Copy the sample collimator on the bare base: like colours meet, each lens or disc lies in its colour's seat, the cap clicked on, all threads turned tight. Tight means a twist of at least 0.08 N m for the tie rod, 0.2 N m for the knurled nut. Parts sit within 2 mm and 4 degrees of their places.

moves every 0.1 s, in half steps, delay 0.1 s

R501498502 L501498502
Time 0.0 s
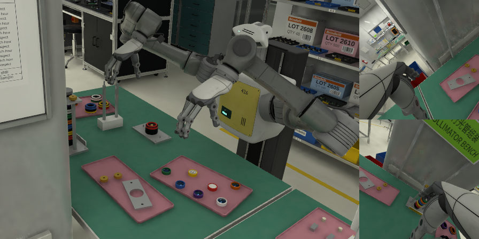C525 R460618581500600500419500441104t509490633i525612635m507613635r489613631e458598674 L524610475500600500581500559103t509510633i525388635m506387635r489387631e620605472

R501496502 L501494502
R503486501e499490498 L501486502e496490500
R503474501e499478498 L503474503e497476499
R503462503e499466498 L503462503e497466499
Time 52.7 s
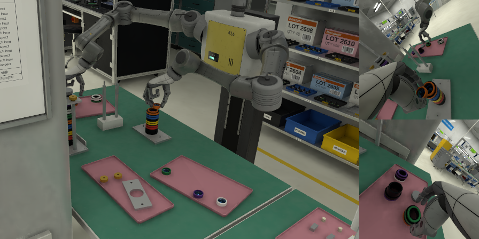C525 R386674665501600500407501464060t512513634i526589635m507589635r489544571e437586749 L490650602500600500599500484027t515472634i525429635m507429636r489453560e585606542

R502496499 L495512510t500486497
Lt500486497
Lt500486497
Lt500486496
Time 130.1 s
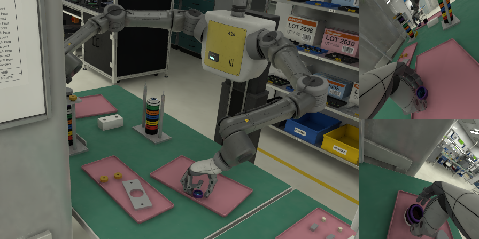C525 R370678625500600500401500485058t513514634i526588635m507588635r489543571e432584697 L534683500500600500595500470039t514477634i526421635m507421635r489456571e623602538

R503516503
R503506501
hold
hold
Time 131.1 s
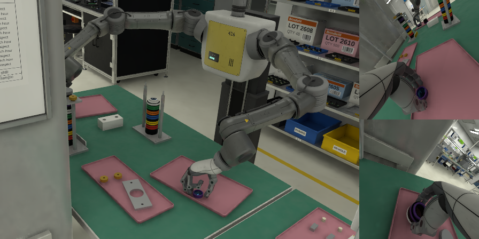C525 R369682626500600500401500485050t513517634i526583635m507584635r489543571e433587696 L534683500500600500595500470039t514477634i526421635m507421635r489456571e623602538

Rt500506500i500498500m500498500r500500499
Rt501512499i499496500m500496499r500500497
Rt501515498i499494499m500494498
Rt501514498r500500497
R503496501500498500500t501515498i499491499m500491498r500500497
R507484502t501514498r500500497
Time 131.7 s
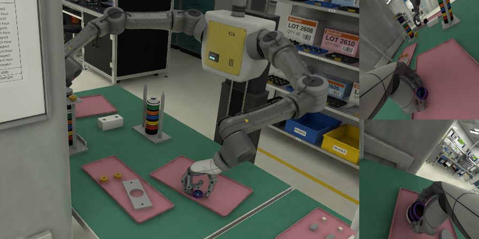C525 R369682626500600500401500485047t513519634i526582635m507583635r489543568e433587696 L534683500500600500595500470039t514477634i526421635m507421635r489456571e623602538

R515468499500496500500t501515498r500501497
R536456493500492500500t501515498i499493499m500493499r500501497
R559452487500490500500t501515497r500501497
R578452481500488500500t501515497r500501497
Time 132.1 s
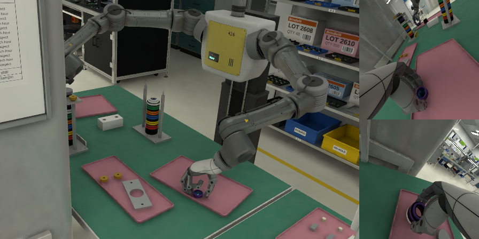C525 R373677625500600500402500481047t513519634i526581636m507582635r489544564e432582698 L534683500500600500595500469039t514477634i526421635m507421635r489456571e623602538

R592452477500488500500t501515497
R597454474502488499500t501515498r500501499
R597454474502488499500t501515498r500502499
R598454476501488497500t501515498e508460486
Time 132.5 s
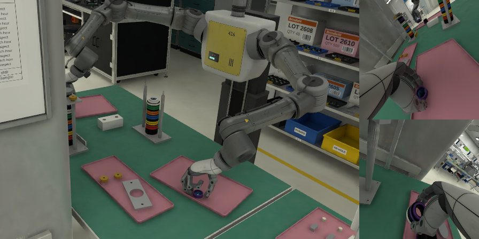C525 R390667620499600499404499473047t513519634i526582636m507583636r489545561e433572701 L534683500500600500595500470039t514477634i526421635m507421635r489456571e623602538

R598454476501488497500t501515498
R600454476502488499500t501515498
R599456474502488499500t501515498
R599454474499488498500t501515498
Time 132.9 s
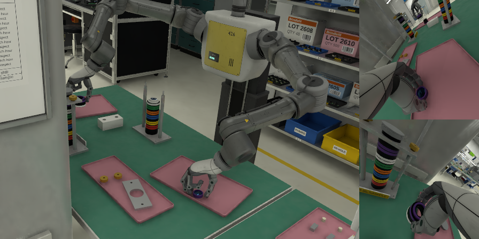C525 R410658614499600500406499465047t513519634i525581636m507583636r489547560e434563700 L534683500500600500595500469039t514477634i526421635m507421635r489456571e623602538

R597454474499488498500t501515498
R596456477502488499500t500515498
R598456476502488499500t500515498
R600456476501488497500t500515497
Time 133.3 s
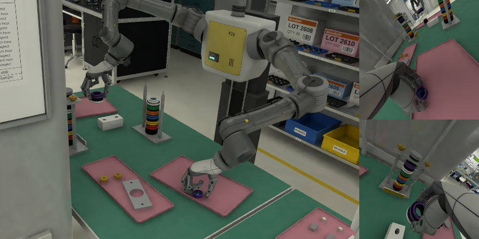C525 R430649609499600500410499457047t513519634i525581636m507583636r489547560e437557696 L534683500500600500595500470039t514477634i526421635m507421635r489456571e623602538

R599458478501488497500t500515497e521470458
R600462482500488500500t500515497
R602468488500488500500t500515498
R605474495500488500500t500515498
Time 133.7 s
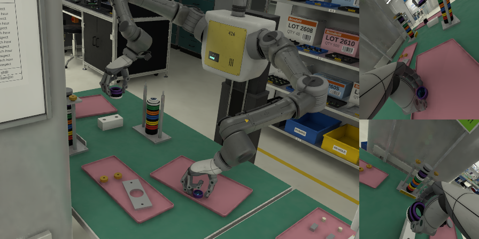C525 R451640603499600500414499450047t513519634i525582636m507583636r489547560e441550688 L534683500500600500595500470039t514477634i526421635m507421635r489456571e623602538

R605482501499488498500t500515498
R601488507501488497500t500515498
R592496513502488499500t500515498
R578500514500488500500t500515497
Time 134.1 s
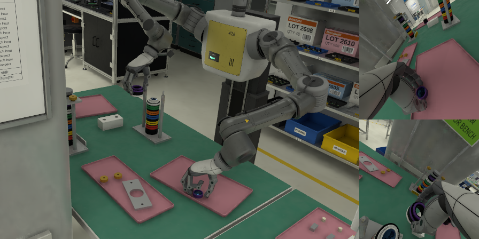C525 R472636603500600500418499442047t513519634i525581636m507583636r489547560e446546679 L534683500500600500595500470039t514477634i526421635m507421635r489456571e623602538

R562502513500488500500t500515497
R543502512501490497500t500515497
R527500509501494497500t500515498e508496488
R513500506t500515498
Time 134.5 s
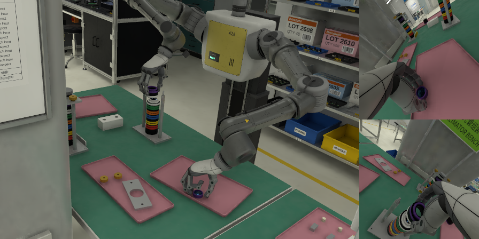C525 R486637605499600500423499436047t513519634i525581636m507583636r489547560e449545673 L534683500500600500595500470039t514477634i526421635m507421635r489456571e623602538

Rt500515498
Rt500515498
Rt500515497
Rt500515497i500493499
Rt500515497
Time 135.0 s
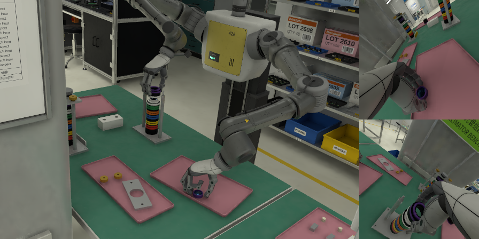C525 R488637605500600500424500435047t513519634i525581636m507583636r489547560e450544672 L534683500500600500595500469039t514477634i526421635m507421635r489456571e623602538

Rt500515498
Rt500515498
Rt500515498m499492498
Rt500515498
R500498504t500515498
Rt500515497
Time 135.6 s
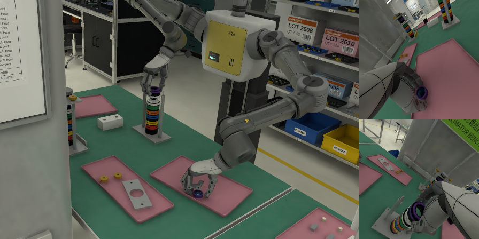C525 R488637605500600500424500435047t513519634i526581636m506582636r489547560e450544672 L534683500500600500595500470039t514477634i526421635m507421635r489456571e623602538

R500498504t500515497
Rt500515497
Rt500515497
Rt500515497
R501504502t500515497
R501514502t500515498
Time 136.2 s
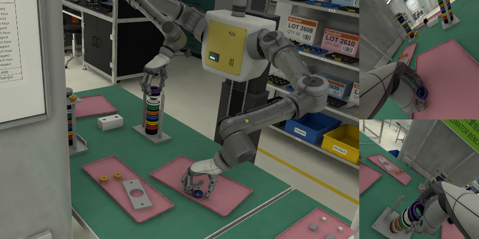C525 R488637605500600500424500435047t513519634i526581636m506582636r489547560e450544672 L534683500500600500595500470039t514477634i526421635m507421635r489456571e623602538

R501522502t500515498
R501524504t500515498
R500520504t500515497
R500514504t500515497
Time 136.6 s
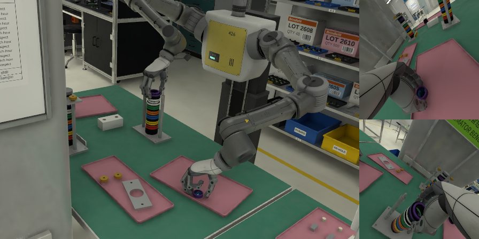C525 R488641605500600500424500435047t513519634i526581636m506582636r489547560e450547670 L534683500500600500595500470039t514477634i526421635m507421635r489456571e623602538

Rt500515497
R501502502t500515497i499492498m501493498
Rt500515498
Rt500515498
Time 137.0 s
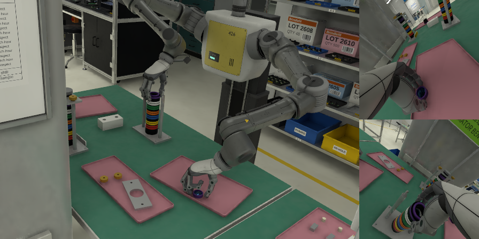C525 R488643605500600500424500435047t513519634i526581636m507582635r489547560e449549669 L534683500500600500595500469039t514477634i526421635m507421635r489456571e623602538

Rt500515498
Rt500516497i498493499
Rt500516497
Rt500508499i499497500m500497499 Lt501496500i500503500m500503500
R500496504t500499500i501500500m500499500 Lt501495500i500504500m500505500
Rm500501500 L501500504t501495500i500504500
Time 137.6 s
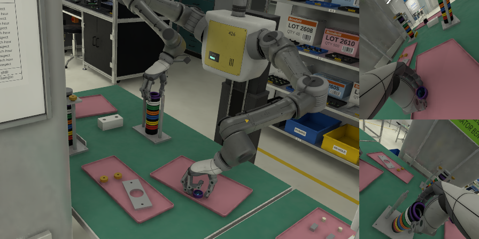C525 R488643605500600500424500435048t513519634i526582635m507583635r489547560e449549669 L534683500500600500595500470036t514475634i526423635m507423635r489456571e623602538

Rt500499500i500501500 Lt501496500i500504500m500505500
Rm500501500 Lt501496500i500504500m500505500
Rt500499500i500501500m500501500 Lt500500499i500499500m500501500
R501490502t499495500i500505500m500504500 Lt500494499i499501500m500502499r500500499
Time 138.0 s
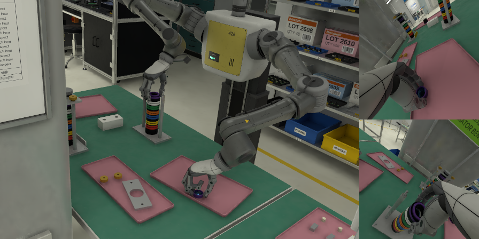C525 R488643605500600500424500435051t513517634i526583635m507584635r489547560e449549670 L534683500500600500595500469029t515472635i526426635m507427636r489456571e623602538

R501474502i500505500m500505500r500498505 Lt501488497i499504499m500504498r500500497
R494454507t500497500 L499496503t501485496i499507498m500506497
R485436516498504501500i499502500r500499506 Lt501487497r500500497
R462436531498506501500r500499506 L498488505500498500500t501487497i499507499m500507498r500500497
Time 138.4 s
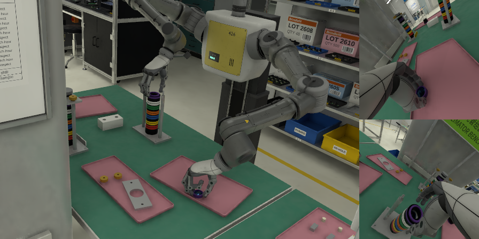C525 R487637605500600500424500435060t512512634i526588635m507589635r489545565e449545672 L534684500500600501595500470027t515470634i525426635m507427635r489456569e623602538

R436450552500508500500r500499505 L497472510500494500500t501487497i499507499r500500497
R417472565502508499500r500499504 L491456522497488499500t501487496r500500497
R406488567500508500500t500501500e470500607 L482444543497482499500t501487497r500499497
R403504562500508500500e475510599 L473440565500480500500t501487497r500499497
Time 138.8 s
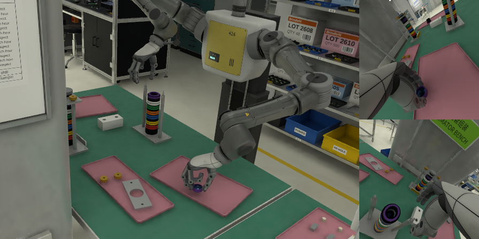C525 R473628616500600500420500440060t512512634i525588635m507589635r489544571e444540690 L533678503500600500597500475027t515470634i525426636m507427635r489456565e625598538

R403518553500508500500e478520589 L468434580501480502500t501487497r500499497
R401530543500508500500 L464434588501478502500t501486497
R401538537501508502500 L463434589503478501500t501486497r500499498
R401548533501508502500 L461434591502478499500t501487497
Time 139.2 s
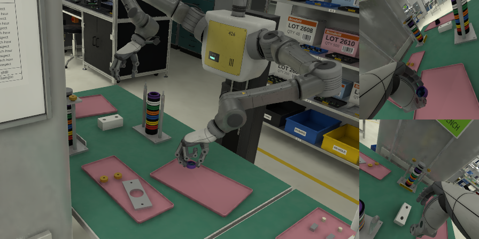C525 R452632626500600500417500444060t512513634i525588635m507589635r489544571e440543710 L526664519500600499600500491027t515470634i525427636m507427635r489455561e631587538

R403552526500508500500 L461434589502478499500t501487496r500498499
R404556523498508501500 L461434589501478502500t500487496
R403556521499508503500 L463436589501478502500t500487496
R405556520499508503500e490532508 L463436589502478499500t500487497
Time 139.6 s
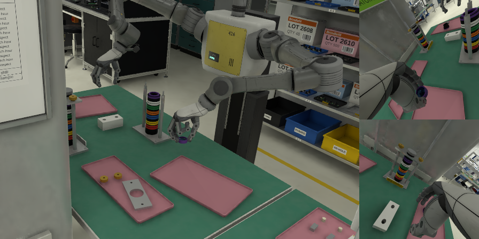C525 R432644631500600500414500449060t512513634i525588635m507589635r489544571e437551719 L518651537500600499600500506027t515470634i525427636m507427635r489453560e631584538

R407556520498508501500 L462434587502478499500t500487497
R407556520498508501500 L463434589500478500500t500487497
R405558520498508501500 L463434589501480502500t500487497
R407554520499508503500 L461436591502480499500t500486497e423482493
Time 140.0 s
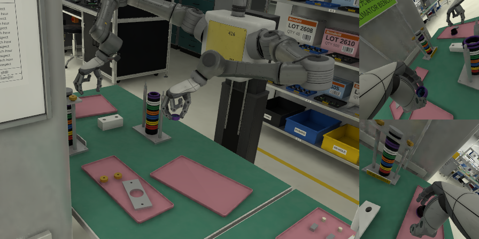C525 R412656635501600500411501454060t512513634i525588635m507589635r489544571e435558722 L510637556500600499597500522027t515470634i525427636m507427635r489453560e622583537

R415550517499508503500 L463436589502478499500t500486497e411478497
R426544515498508501500 L461440591500478500500t500487497e399474504
R440538512498510501500 L461448596500478500500t500487496
R454528509499508503500 L460464598500480500500t500487496
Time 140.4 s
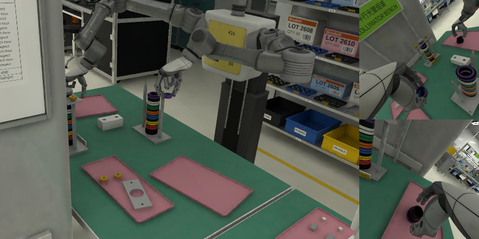C525 R394667639501600500409501459060t512513634i525588635m507589635r489544571e433565721 L501625575500600500593500537027t515470634i525427636m507427635r489453560e605579537

R470514505499506503500 L457480602500480500500t500487496
R486508503 L460506598500478500500t500487497
L464528588500478500500t500487497
R502498499 L473542570500480500500t500487497e405526538
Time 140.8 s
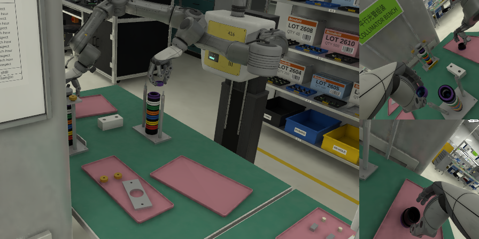C525 R388671640500600500407500462060t512513634i525588635m507589635r489544571e432569719 L492623595500600500586500552027t515470634i525427636m507427635r489453560e579577542

L479546553500480500500t500487497e423526535
L490540536500482500500t500487497
L496530518500486500500t500487497
L500518506500490500500t500487497
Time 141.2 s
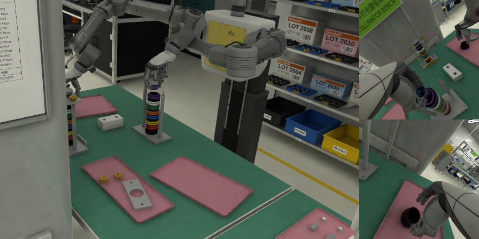C525 R388671640500600500407500462060t512513634i525588635m507589635r489544571e432569719 L488631605500600500579500562027t515470634i525427635m507427635r489453560e562582549

L503506501t500487497i500507498
Lt500487497
Lt500487497
Lt500486497
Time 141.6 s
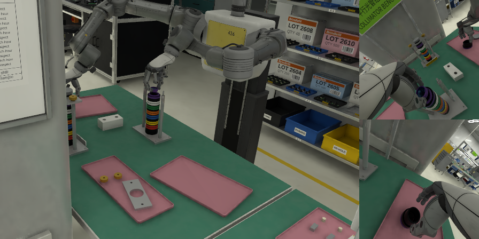C525 R388671640500600500407500462060t512513634i525588635m507589635r489544571e432569719 L487634606500600500576500565027t515471634i526427635m507427635r489453560e560584550

Lt500486497i499506499
Lt500486497
Lt500486496
Lt500486496
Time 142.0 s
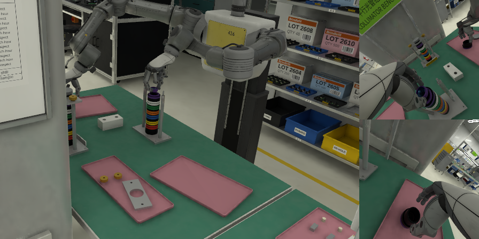C525 R388671640500600500407500462060t512513634i525588635m507589635r489544571e432569719 L487634606500600500576500565027t515470634i526427636m507427635r489453560e560584550

R506496498 L506500498t500487496
Lt500487496
R506496498 Lt500487497
Lt500487497
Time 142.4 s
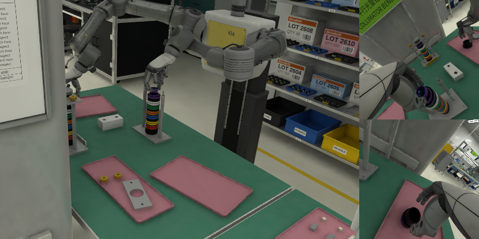C525 R388670640500600500407500462060t512513634i525588635m507589635r489544571e432569719 L488634605500600500576500565027t515470634i526427636m507427635r489453560e560584550

Lt500487497
R503500501t500501500i500499500m499498500 Lt500487497
R503512501t500504500i500498500 L504506500t500487497
R503528501t500501500i500499500m500499500 L506516500t500487497
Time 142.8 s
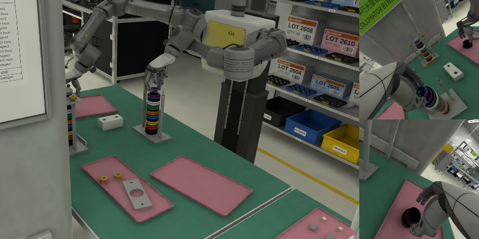C525 R388671640500600500407500462059t512513634i525588635m507588635r489544571e432569719 L488634605500600500576500565027t515470634i526427636m507427635r489453560e560584550

R503540501 L506516498t500486497
R502544499 L504510499t500486497
R504534499 Lt500487496
R503520501 Lt500487496
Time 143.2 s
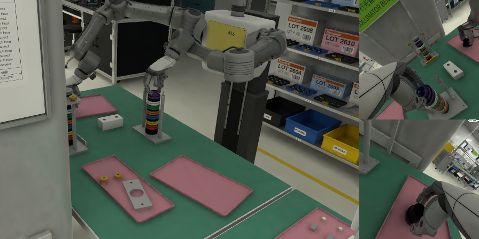C525 R388679640500600500407500462057t513515634i525587635m507588635r489544571e431574716 L488637605500600500576500565027t515470634i526427636m507427635r489453560e561586550

R504508500 L503498501t500486496
Lt500487497
Lt500487497
Lt500487497
Rt500501500i500499500m500498500 Lt500489497i499505498m499505498
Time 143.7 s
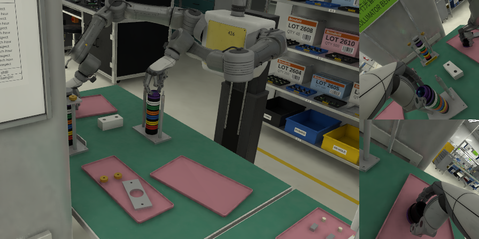C525 R388681640500600500407500462057t513514634i525587635m507588635r489544571e431576715 L488637605500600500576500565027t515470634i526427636m507427635r489453560e561586550

R503498501t501504500i500495500m500495500 Lt500496499i500502499m500502499
Rm500495500 L504496500t500501500i500499500m500499500
Rt501504500i500495500m500495500
Rt500499500i500495500m500499500 Li500499500m500499500
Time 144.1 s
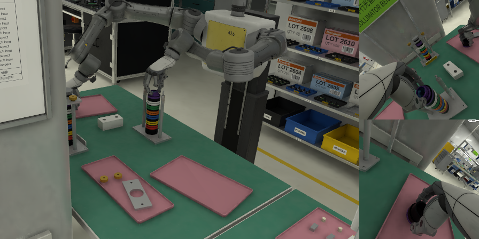C525 R388682640500600500407500462051t513517634i525583635m507584635r489544571e431576715 L488637605500600500576500565029t515472634i527426635m507426635r489453560e561586550

Ri500495500 Lt500501500i500499500m500499500
Rt500502500i500499500m500498500 L502496499t500502500i500497500m500497500
Rt501509499i500499499m500496499r500500499 L505488496t499507500i500494500m500494500r500501503
Rt501515498i500496499m500494498r500500497 L509476490t499509500i499492500m500491500r500501505
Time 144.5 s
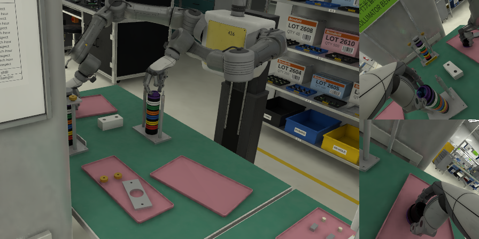C525 R388682640500600500407500462050t513515634i526580636m507583636r489544571e431576715 L488636605500600500576500565032t515473634i526425635m507424635r489453560e561586550

Rt501516498i499494499m500493498 L520476469t498511500i499490500m500490500r500501506
Rt501514498r500500497 L531482446t498511500i499490500m500489500r500501506
R507484497500498500500t501515498i499493499m499491498r500500497 L542490424t499508500i500492500r500501505e583490460
R513466495t501515498r500500497e499494498 L549496413t499505500r500502504e599490461
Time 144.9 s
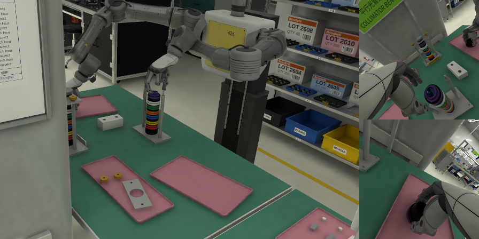C525 R388682640500600500407500462047t513519634i525580635m507582635r489544568e431576715 L491633599500600500576500565056t513485634i526413635m507413635r489455567e568583546

R531450486500496500500t501515498r500500497e504470499 L550498411e602494464
R552442479500492500500t501515498m500492498r500501497 L547498410e604498470
R571434467500492500500t501515498r500501497 L542498406r500500501e600494477
R584436462502492499500t501515498r500501497 L538502402
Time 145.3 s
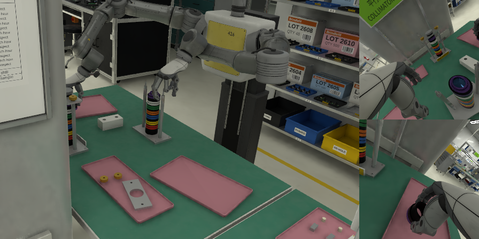C525 R394673637500600499409500459046t513518634i525580635m506582635r489544564e432570717 L501632580500600500576500565065t512490634i526409635m507409635r489456571e589582539

R587434459502492499500t501515498 L532500403
R589434458500492500500t501515498r500501498 L525500401
R591436458500492500500t501515497 L518500399
R591436458502492499500t501515497r500501499 L512500401
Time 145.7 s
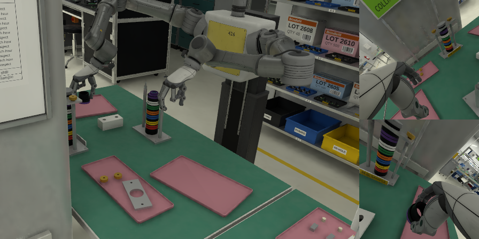C525 R411660629499600499411499454046t513518634i526580635m507582635r489545561e433562715 L507633560500600500576500565065t512490634i526409635m507408635r489456571e607580536

R589436458502494499500t501515497e511464460 L507500405e535492502
R588434456499494498500t500515498e514462456 L503500411
R589436458499492498500t500515498 L502500425
R590436460502492499500t500515498 L501498440
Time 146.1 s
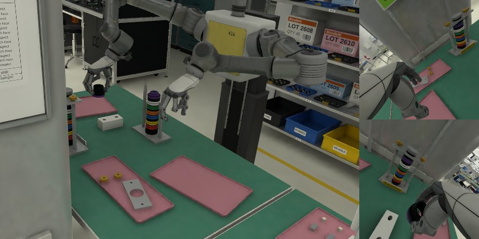C525 R429647620499600499413499450046t513519634i526580635m507582635r489546560e436554708 L508633539501600500576499565065t512490634i526409635m507408635r489456571e616579537

R590436460502492499500t500515498 L502498459
R588436461500492500500t500515498 L501498474
R590440462500492500500t500515498 L502498489
R594444465500492500500t500515498e528464443
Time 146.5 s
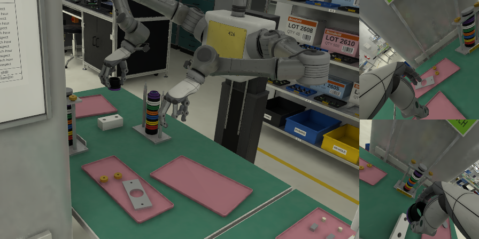C525 R448634611499600500416499445046t513518634i526580635m507582635r489546560e439547699 L508633529500600500576500565065t512490634i526409635m507408635r489456571e617579537

R600452471499492498500t500515497e531466441
R606462480501492497500t500515497
R603480491502492499500t500515497
R597498502500492500500t500515498 L499498503
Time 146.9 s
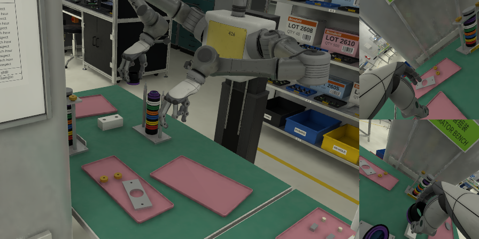C525 R468624604500600500420500441046t513519634i526580635m507582635r489546560e446539688 L509633529500600500576500565065t512490634i526409635m507408635r489456571e618579537

R580516509499492498500t500515498
R561524509499494498500t500515498
R537526508500494500500t500515498
R519522506t500515498
